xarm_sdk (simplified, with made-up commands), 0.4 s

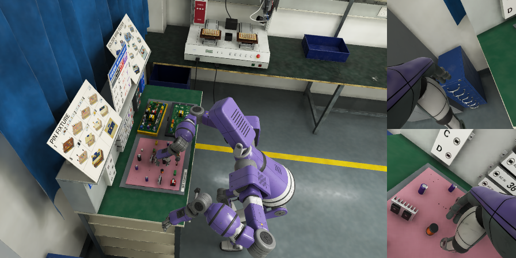R 552 -36 73, 0 0 -100, 100 -5 0, 38, tips 15 20 124, 24 73 126, 6 73 125, -10 41 66. L 420 380 197, 0 0 -100, -97 -26 0, 96, tips 15 12 123, 21 -106 124, 4 -106 125, -13 -107 122. Base. Camera 373 950 1480, 1 -68 -73, -100 -7 6
right.set_servo_cartesian([552.5, -35.8, 72.8, -179.9, 0.2, 87.3])
right.set_gripper_position(333)
right.move_thumb(14.7, 20.4, 124.5)
right.move_index(24.1, 73.0, 125.6)
right.move_middle(5.8, 73.0, 125.1)
right.move_ring(-10.0, 40.6, 65.6)
left.set_servo_cartesian([420.0, 380.3, 196.6, -179.9, -0.2, -75.0])
left.set_gripper_position(850)
left.move_thumb(15.0, 12.0, 123.1)
left.move_index(21.1, -105.7, 124.2)
left.move_middle(4.0, -106.2, 125.3)
left.move_ring(-12.6, -106.9, 121.5)
base.move(0.0, 0.0, 0.0)

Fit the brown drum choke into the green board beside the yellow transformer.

right.set_servo_cartesian([552.3, -34.3, 69.6, -180.0, 0.0, 87.2])
right.move_thumb(14.8, 20.8, 124.5)
right.move_index(24.0, 72.5, 125.6)
right.move_middle(5.7, 72.6, 125.1)
right.move_ring(-10.0, 40.6, 65.0)
left.set_servo_cartesian([420.0, 380.1, 196.8, -179.9, -0.2, -75.0])
base.move(0.0, -0.2, 0.0)
